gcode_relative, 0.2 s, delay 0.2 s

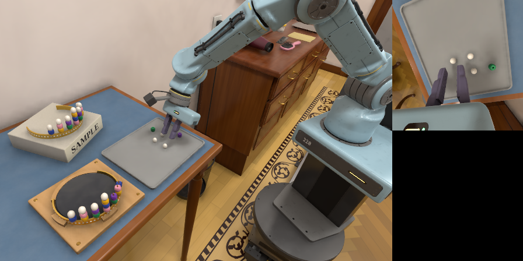R 624 -242 834, 40 13 -91, 30 -95 0, 20. Camera 905 257 1289, -49 -62 -61, -83 55 10

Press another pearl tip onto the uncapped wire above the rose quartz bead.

G91 G1 X5.7 Y3.0 Z-12.2
